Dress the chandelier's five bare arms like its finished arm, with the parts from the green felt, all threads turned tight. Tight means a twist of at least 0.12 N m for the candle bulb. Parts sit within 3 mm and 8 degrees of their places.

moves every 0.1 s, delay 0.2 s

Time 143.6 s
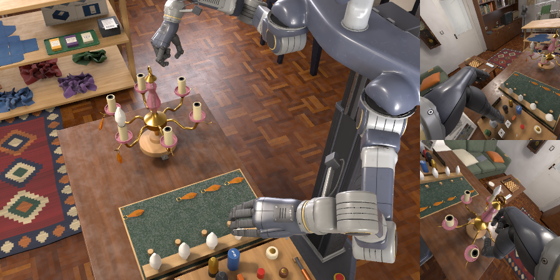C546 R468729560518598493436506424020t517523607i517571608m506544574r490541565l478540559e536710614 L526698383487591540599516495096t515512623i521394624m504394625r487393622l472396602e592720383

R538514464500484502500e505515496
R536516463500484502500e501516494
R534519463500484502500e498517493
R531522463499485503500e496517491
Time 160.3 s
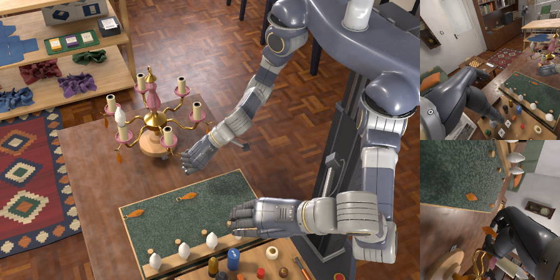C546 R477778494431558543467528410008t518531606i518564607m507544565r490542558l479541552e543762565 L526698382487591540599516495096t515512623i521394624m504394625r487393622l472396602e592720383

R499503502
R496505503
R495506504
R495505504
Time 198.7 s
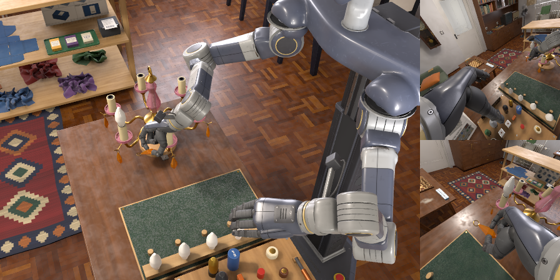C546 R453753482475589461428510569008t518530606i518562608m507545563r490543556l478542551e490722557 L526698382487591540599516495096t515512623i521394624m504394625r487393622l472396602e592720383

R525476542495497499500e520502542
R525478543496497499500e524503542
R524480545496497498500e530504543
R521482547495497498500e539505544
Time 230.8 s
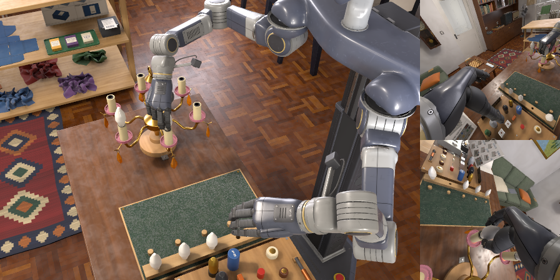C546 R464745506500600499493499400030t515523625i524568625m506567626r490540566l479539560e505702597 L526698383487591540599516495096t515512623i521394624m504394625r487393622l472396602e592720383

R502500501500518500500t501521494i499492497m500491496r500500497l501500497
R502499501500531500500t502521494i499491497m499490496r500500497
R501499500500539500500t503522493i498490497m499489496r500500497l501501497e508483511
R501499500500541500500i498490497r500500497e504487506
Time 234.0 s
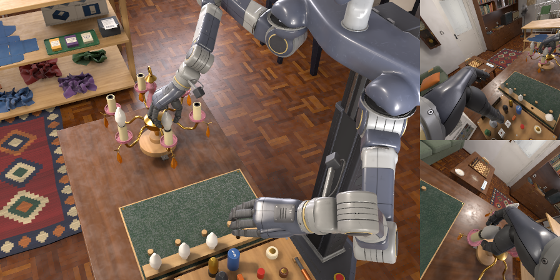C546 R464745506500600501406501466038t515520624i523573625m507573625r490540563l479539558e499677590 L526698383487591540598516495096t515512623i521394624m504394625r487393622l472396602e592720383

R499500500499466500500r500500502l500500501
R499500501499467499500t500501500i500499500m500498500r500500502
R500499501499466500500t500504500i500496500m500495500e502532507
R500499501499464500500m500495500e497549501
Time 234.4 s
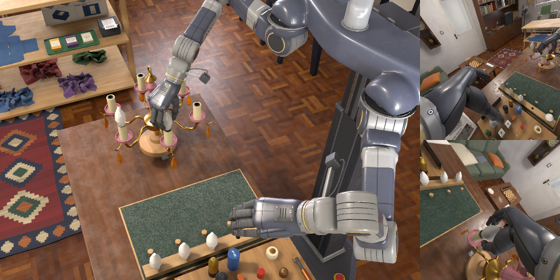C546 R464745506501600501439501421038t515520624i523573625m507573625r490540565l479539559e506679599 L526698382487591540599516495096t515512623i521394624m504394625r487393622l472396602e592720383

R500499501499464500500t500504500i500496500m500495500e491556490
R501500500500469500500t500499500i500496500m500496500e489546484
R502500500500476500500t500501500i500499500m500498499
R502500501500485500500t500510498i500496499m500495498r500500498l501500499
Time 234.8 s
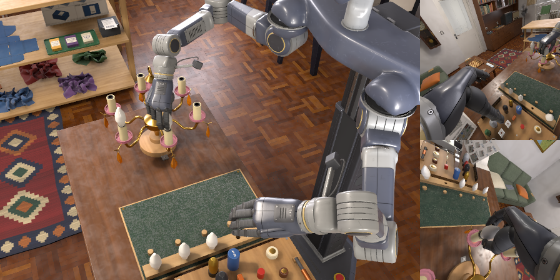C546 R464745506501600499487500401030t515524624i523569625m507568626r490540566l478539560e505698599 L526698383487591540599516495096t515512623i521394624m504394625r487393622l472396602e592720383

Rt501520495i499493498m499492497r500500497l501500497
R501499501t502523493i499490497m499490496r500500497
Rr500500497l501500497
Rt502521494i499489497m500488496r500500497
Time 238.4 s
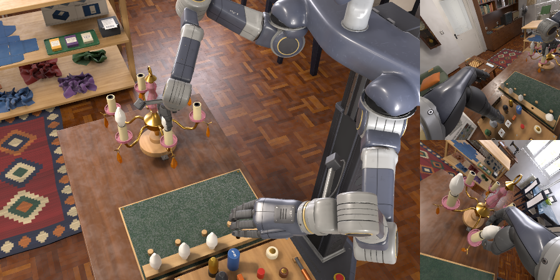C546 R464746506501600500460500592034t514522624i524571625m506571626r490543556l478542551e486665549 L526698382487591540599516495096t515512623i521394624m504394625r487393622l472396602e592720383

R501500502499447501500l501498505e510525552
R501500501499447500500r500499507l501499503e517523555
R501499501500446500500l501499505e524523556
R501499501499447500500i499501500r500499505l500499504
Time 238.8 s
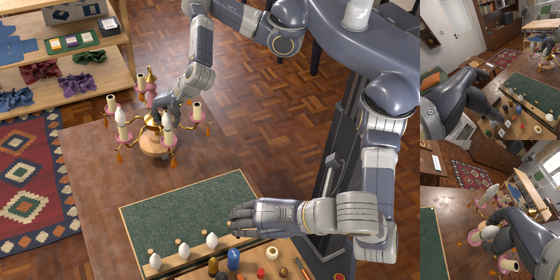C546 R464746506501600500406501533037t514520624i524572625m506573626r490542560l478540554e488675570 L526698383487591540599516495096t515512623i521394624m504394625r487393622l472396602e592720383

R501500501499452500500r500500502l500499504e530506541
R501500501499457500500r500500501
R501500501499461500500
R500500501499464499500
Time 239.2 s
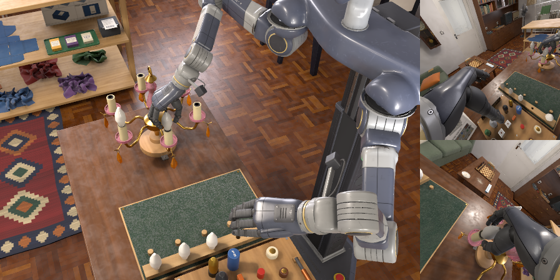C546 R464745506501600501410501457038t514520624i523573625m506573626r490540566l478539559e500681592 L526698383487591540599516495096t515512623i521394624m504394625r487393622l472396602e592720383

R499500501499465499500
R499499501499465500500t501504500i500496500m500494499
R500499500499464500500e497538499
R501499500499463500500t500504500i500496500m500494499e492553490
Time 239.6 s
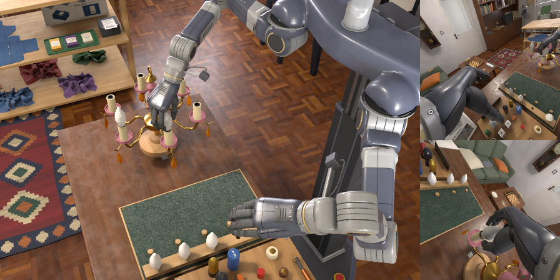C546 R464745506501600501446501416038t514520624i523573625m506573626r490541566l478539560e506684600 L526698383487591540599516495096t515512623i521394624m504394625r487393622l472396602e592720383

R501500500499467500500t500499500i500496500m500496500e491550485
R501501501500474500500i500496500m500501500
Rt499500500i500499500m501500500
R501500501501505500500t500509499i500498500m500496499r500500499l501501499
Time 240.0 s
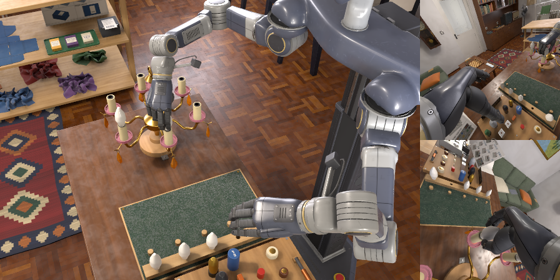C546 R464745506501600499495499400031t515522624i523568625m506567625r490541566l478539560e504703597 L526698383487591540599516495096t515512623i521394624m504394625r487393622l472396602e592720383

R502499501501521500500t501517497i499495499m500492498r500500497l501500497
R501499501500533501500t502514497m499494498l501500497
R501499500500539501500t502516496i499493498m500492497r500500497l501500497
R501499500500540500500t502517495i499492497m500491496r500500497l501501497e501473505
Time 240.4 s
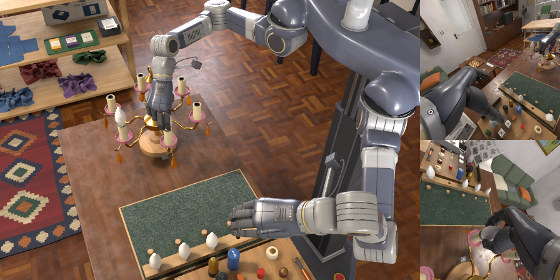C546 R464746506501600500480501402027t514525624i523567625m506567625r490541564l479539558e505704597 L526698383487591540599516495096t515512623i521394624m504394625r487393622l472396602e592720383

R502499500500539500500t502519494i499490497m500490496
R502499500500539500500t503520494m499489496r500500497l500500498
R502499500500541500500l500500498
R502499500500543500500r500501497e476496475
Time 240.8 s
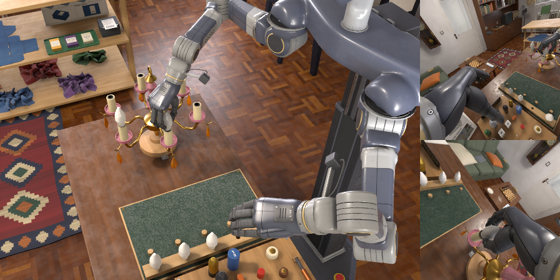C546 R464746506501600500428501431026t514526624i523567625m506567625r490540561l479540554e506695600 L526698383487591540599516495096t515512623i521394624m504394625r487393622l472396602e592720383

R501499500500547500500
R501499500501551500500r500501498l500501499e465499453
R501499499501553500500e466498446
R501499499501554500500e471482443 Le499500500
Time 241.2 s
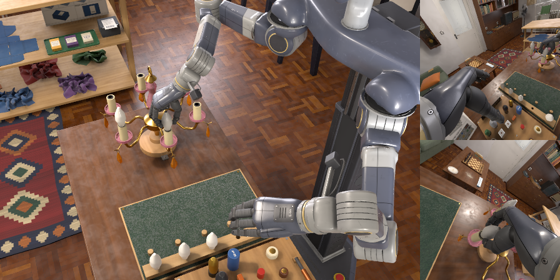C546 R464746506501600499400501493026t515526624i523567625m506566625r490541558l479540552e497694590 L526698383487591540599516495096t515512623i521394624m504394625r487393622l472396602e592720383

R501499500501554500500r499501499l500501499e478465442
R501499500502555499500e486460446
R501499500501555499500e493463450
R501498501501554499500m500490496r500501499e499467457
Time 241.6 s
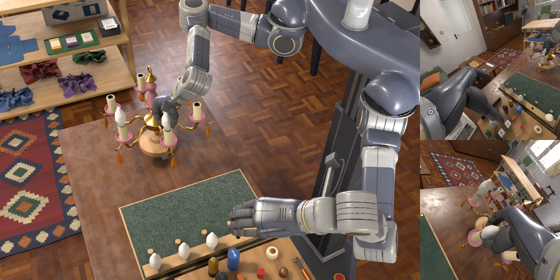C546 R464746506500600499427501568026t515526624i523567625m505566625r490542556l478541551e485686567 L526698383487591540599516495096t515512623i521394624m504394625r487393622l472396602e592720383

R501498501500545499500t501509498i499495499m500495498e502473466
R501498500500531500500t499500500i500501500m499500500r500499500e504479476
R501498500500512500500t500498500i500501500m500501500r500499500e505482484
R502498501500493499500t501497500i500502500m500502500
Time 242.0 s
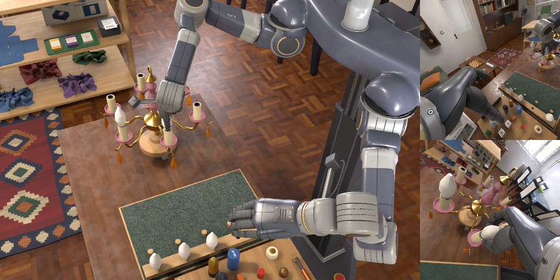C546 R464746506500600500491500600027t514525624i523567625m505567625r490543556l478541551e484671550 L526698382487591540599516495096t515512623i521394624m504394625r487393622l472396602e592720383

R502499501500474499500t501497500i500503500m500503500
R501500501500458499500e500503521
R501500501499449499500e499514535
R501500501499447500500i500501500m501502500r500500503l500500502e501522545
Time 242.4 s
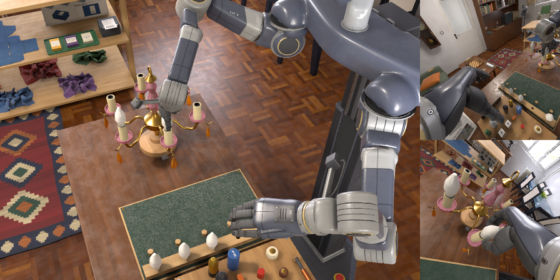C546 R464746506500600500470500595033t515522624i524570625m505570625r490542556l478541551e486665548 L526698382487591540599516495096t515512623i521394624m504394625r487393622l472396602e592720383

R501499502499447501500t500499500i500501500r500499503l500499503e506526550
R501500501499447500500i500502500r500499507l501498506e513526556
R501500501500447500500
R501499501500447500500m500501500l500500503
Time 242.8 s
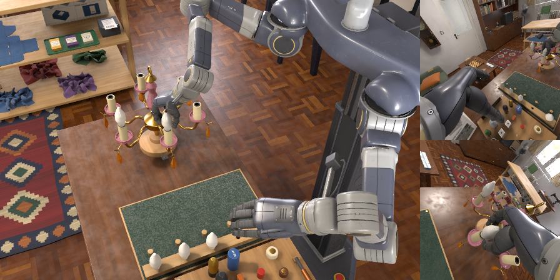C546 R464746506501600500410501543036t514521624i524572625m506572625r490541559l478541553e487673567 L526698382487591540599516495096t515512623i521394624m504394625r487393622l472396602e592720383

R501499501499450500500r500500502l500500502
R501500501499455500500r500500502l500500502e528502537
R501500501499459500500r500500502
R500500501499463499500
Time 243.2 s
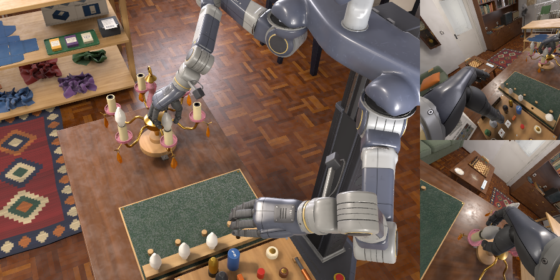C546 R464746506501600501406501466038t514521624i524573625m506573625r490541564l478540558e498678590 L526698383487591540598516495096t515512623i521394624m504394625r487393622l472396602e592720383

R499500501499466499500
R499500501499467500500t501502500i500498500m500497500
R500500501499466500500t501504500i500496500m500495500
R501499500499465500500i500496500m500495500e496539500
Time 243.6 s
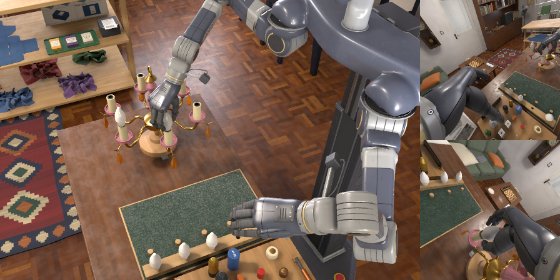C546 R464746506501600501439501421038t514521624i524573625m506573625r490541566l478540559e506679598 L526698382487591540599516495096t515512623i521394624m504394625r487393622l472396602e592720383

R500499500499464500500t500503500i500496500m500495500e493550494
R500500501499469500500t500498500i500496500m500496500
R501500500500477500500t499501500i500499500m500499500
R502500500501487500500t500511498i500496499m500496498r500500499l501500499
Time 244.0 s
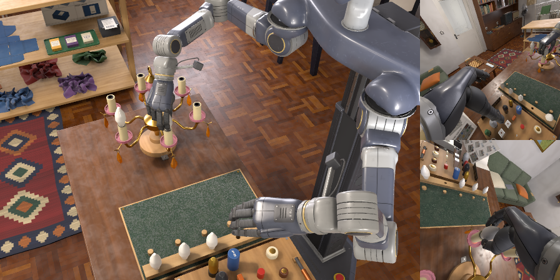C546 R464746506501600499487499401030t516523624i524568625m506568626r490541566l478540559e505696599 L526698383487591540599516495096t515512623i521394624m504394625r487393622l472396602e592720383

Rt501520495i499492497m500492496r500500497l501500497
R502499501500499500500t501523493i499490497m500490495
R501499500m500490496r500500497
Rt501520495m500489497r500500497l500500498
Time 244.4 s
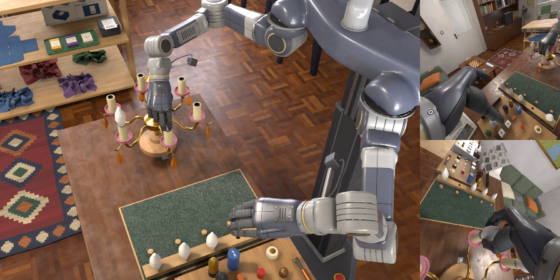C546 R464746506501600500503500400027t516525624i524566625m506566625r490541564l479540557e503700596 L526698383487591540599516495096t515512623i521394624m504394625r487393622l472396602e592720383

Rt501514497i499494499m500492498l500500498
R501498500500507501500r500500497l500501498
R501499500500515501500t501515496l501501498
R501499500500525500500t501516496r500501497l500501498e508485510
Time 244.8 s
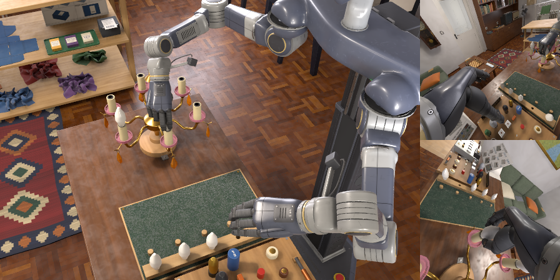C546 R464746506501600500502500400027t516524624i524566625m506566625r490540560l479540555e503700596 L526698383487591540599516495096t515512623i521394624m504394625r487393622l472396602e592720383

R501499501500533500500
R501499501500536500500e505469505
R501499500500533500500t502517496i499493498m500491497r500501498l500501498
R501499500500529500500t504517496
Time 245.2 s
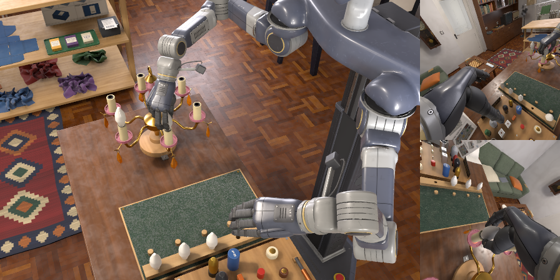C546 R464746506500600500461500408026t514525624i524566625m506567625r490541557l478541552e506694600 L526698383487591540599516495096t515512623i521394624m504394625r487393622l472396602e592720383

R501499501500528500500t506519495i498493498m499489496r500501499
R501499501500528500500t507522494i498492498m499488495r499501500
R501499501500527500500t508522494m499487495
R501499501500527500500e486495486
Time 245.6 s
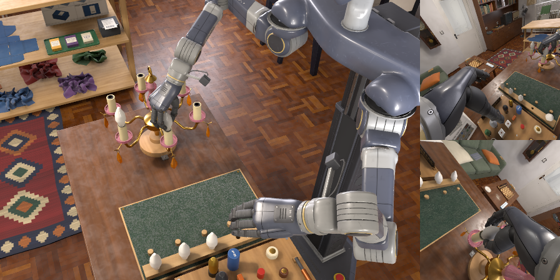C546 R464746506500600500425500433026t512525624i524565625m506567625r490542556l478542551e506684599 L526698382487591540599516495096t515512623i521394624m504394625r487393622l472396602e592720383

R501498501500528500500t510522494i498491497
R501498500500528500500
R501498500500528500500t513521494i498489497e481500477
R502498498500526500500
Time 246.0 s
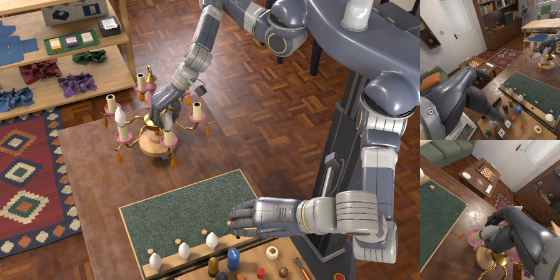C546 R464746506500600500405500469024t509527623i524566625m506565625r490543556l478542551e500683594 L526698383487591540599516495096t515512623i521394624m504394625r487393622l472396602e592720383

R502498497500516500500t515520494m500492496
Rt516518495m500493497
Rt516517495i497490497m500494497
R502497497t515516496i497491497m500494498
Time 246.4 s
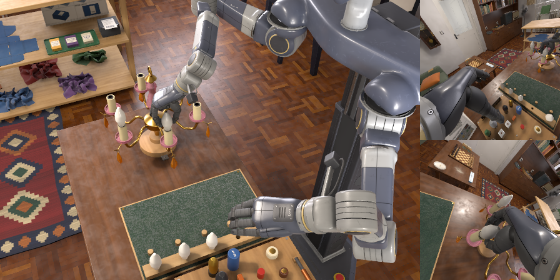C546 R464746507500600500400500498023t509527623i525566625m506564624r489543556l478542551e494683586 L526698383487591540599516494096t515512623i521394624m504394625r487393622l472396602e592720383

Rt511512497i498493498m500496498
Rt503504499i500497499m500498499
Rt499499500i501500500m500501500
R502496497t500498500i500502500m500502500
R502495497t501497500i500503500m500503500
R502493498t501497500i500504500m500503500
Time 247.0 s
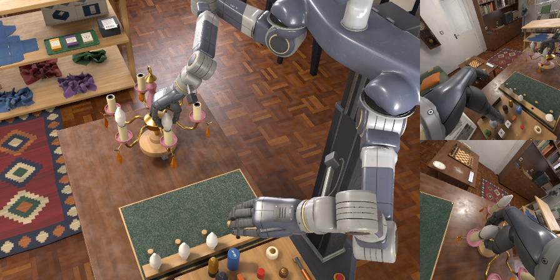C546 R464746506500600500400500498026t509525624i525567625m506565625r489543556l478542551e494683585 L526698383487591540599516495096t515512623i521394624m504394625r487393622l472396602e592720383

R502488500t503497500i500504500m500504499r500499502l500499502e501491500
R502479501t503494500i499507500m500510499r501497504l500499503e502486499
R501471501t504495501i499506500m500508500r500498506l501498506e502492501
R501475498l501499503e498502497
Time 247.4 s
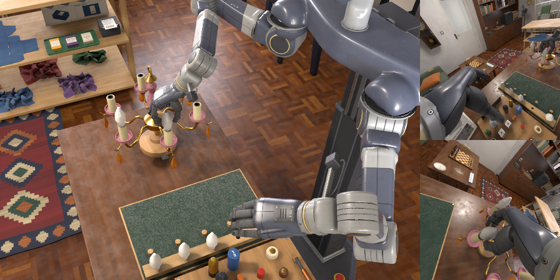C546 R464743505500600500400500498034t510521624i525571625m506570625r490542557l478542551e494681585 L526698382487591540599516495096t515512623i521394624m504394625r487393622l472396602e592720383

R502486493m500500501r500500502e494505492
R504498482t501500500r500500502l500500502
R506508471
R507515462r500500502
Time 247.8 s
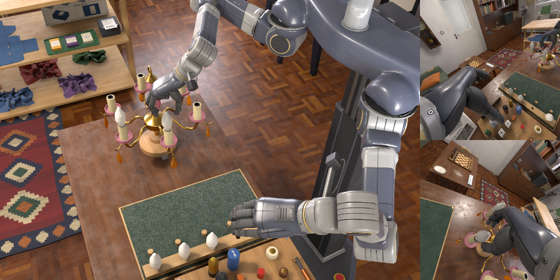C546 R464733504500600500400500498046t514516625i524577625m506578625r490540562l478540556e494680584 L526698383487591540599516495096t515512623i521394624m504394625r487393622l472396602e592720383

R509519457r500500502l500500502e480508453
R509521455r500500502e483509450
R509520455500499501500e487513451
R510521456l501499501e492513450
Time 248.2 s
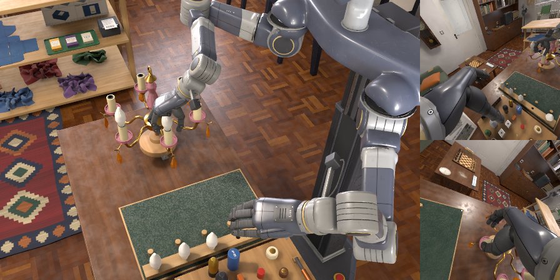C546 R467739488501600500400501498046t514517624i524577625m506577625r490540565l478540558e485683567 L526698382487591540599516495096t515512623i521394624m504394625r487393622l472396602e592720383

R509521456e495513453
R508520455499499500500e499514454
R509521456e503514454
R509522456e507516453
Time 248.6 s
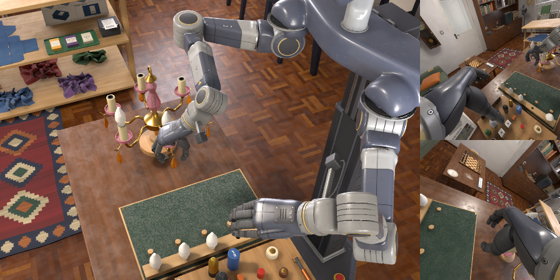C546 R471749467500600501400500497046t515517624i524577625m506577625r490540566l479539560e482689545 L526698382487591540599516495096t515512623i521394624m504394625r487393622l472396602e592720383

R508520456e510513454
R509521457499499501500
R509522457
R508522456
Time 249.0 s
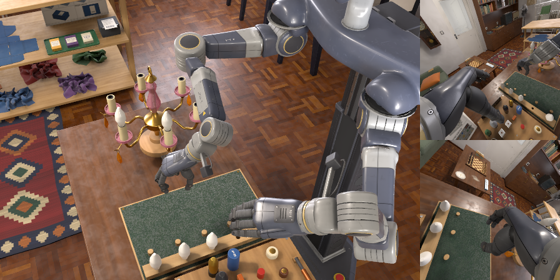C546 R475759447501600500400501496046t515517624i524577625m506577625r490540566l479539560e485694524 L526698382487591540598516495096t515512623i521394624m504394625r487393622l472396602e592720383

R508524458500499500500e525514457
R507525464e525512464
R505524472
R503520483
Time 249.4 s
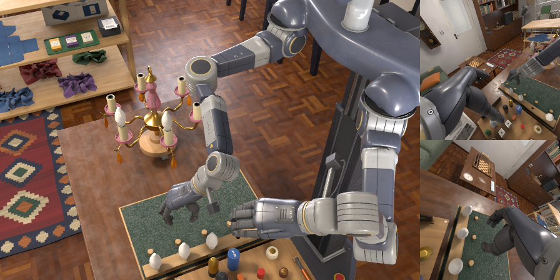C546 R479769427500600501400500495046t515517624i524577625m506577625r490540566l479539560e494701504 L526698382487591540599516495096t515512623i521394624m504394625r487393622l472396602e592720383

R501513493
R500506500
hold
hold
